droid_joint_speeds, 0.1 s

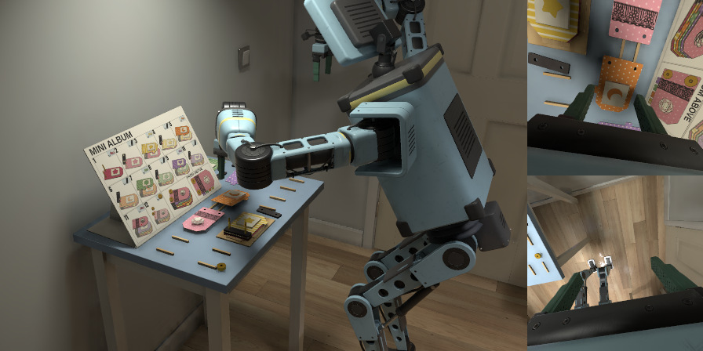R joints 12 137 32 108 -46 81 -144, 439 -306 286, 0 0 -100, 0 -100 0, 110. L joints 112 48 -78 105 82 -102 -37, 510 265 83, 0 11 -99, 100 -4 0, 64. Torso joints 355. Base. Camera -253 1552 813, 41 -80 -44, -89 -45 0

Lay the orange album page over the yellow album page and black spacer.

[0.00, -0.01, -0.01, 0.00, 0.00, 0.00, -0.01, 0.00, -0.12, -0.10, -0.07, -0.10, -0.14, 0.07, 0.02, 0.42, 0.000, 0.000, 0.000, 0.00]
